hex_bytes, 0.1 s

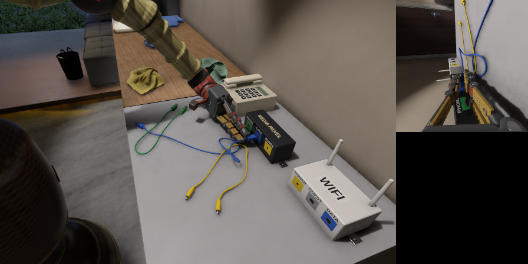R 137 422 516, 47 22 -86, -10 98 19, 10. Camera 1175, 1 63 78, 100 -1 0

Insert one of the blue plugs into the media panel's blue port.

7E87F58057C57FE80AF4C
